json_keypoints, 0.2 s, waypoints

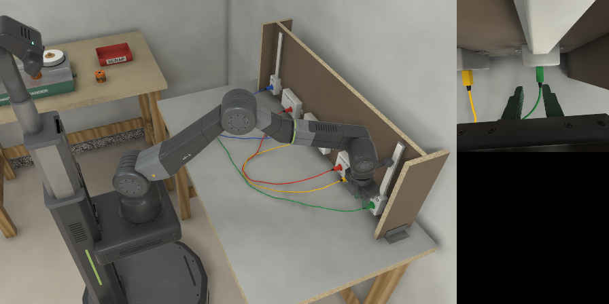R 720 -351 917, 26 1 -97, 3 -100 0, 30. Base. Camera 9 -954 1902, 28 68 -68, 93 -38 0
{"arm": {"points": [688.8, -351.9, 1032.8, 719.1, -326.2, 916.9, 720.7, -375.9, 916.9]}, "base": [0.0, 0.0, 0.000]}

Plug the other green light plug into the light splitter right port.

{"arm": {"points": [661.9, -309.0, 1045.5, 688.5, -279.5, 929.5, 696.4, -328.7, 929.6]}, "base": [0.1, 0.0, 0.000]}
